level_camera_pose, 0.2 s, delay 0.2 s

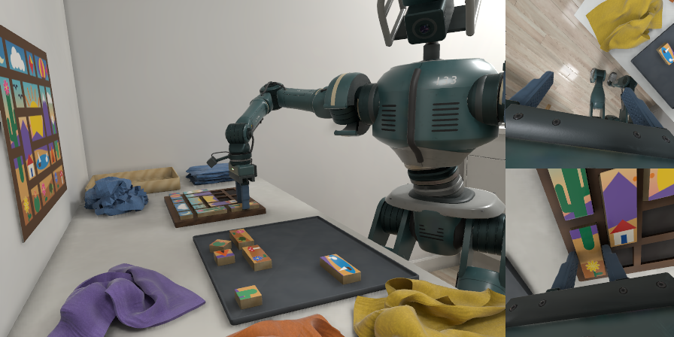R -47 304 1083, 0 100 0, -33 0 95, 40. L 414 43 500, 0 100 0, -74 0 67, 110. Base. Camera 338, -1 18 98, 100 6 0
R488576521500600500467500595040 L603511375500600500426500567110 B500500500

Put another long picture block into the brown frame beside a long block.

R490569518500600500460500592039
